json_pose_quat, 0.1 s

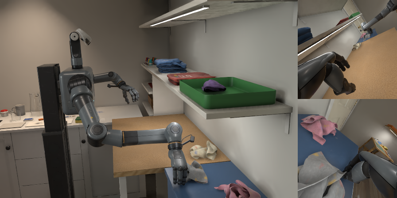R 507 -586 846, -1 1 -100, -8 -100 -1, 0, tips 16 43 124, 24 52 125, 6 46 124, -13 48 121. L 375 295 1020, 23 -25 -94, -62 71 -34, 50, tips 17 -13 124, 27 -80 125, 6 -80 124, -16 -80 121. Base. Camera 224 -1634 1463, 14 97 -22, 99 -15 -4
{"right": {"position": [0.507, -0.586, 0.846], "rotation": [0.003, -0.999, 0.040, 0.004], "gripper": 0.000, "thumb": [0.016, 0.043, 0.124], "index": [0.024, 0.052, 0.125], "middle": [0.006, 0.046, 0.124], "ring": [-0.013, 0.048, 0.121]}, "left": {"position": [0.375, 0.295, 1.020], "rotation": [0.063, -0.345, 0.923, -0.160], "gripper": 0.050, "thumb": [0.017, -0.013, 0.124], "index": [0.027, -0.080, 0.125], "middle": [0.006, -0.080, 0.124], "ring": [-0.016, -0.080, 0.121]}, "base": [0.000, 0.000, 0.000]}

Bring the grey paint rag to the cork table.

{"right": {"position": [0.506, -0.586, 0.850], "rotation": [-0.001, -0.999, 0.035, 0.004], "thumb": [0.022, 0.074, 0.108], "index": [0.022, 0.031, 0.116], "middle": [0.006, 0.039, 0.120]}, "left": {"position": [0.376, 0.294, 1.020], "thumb": [0.017, -0.014, 0.124]}}
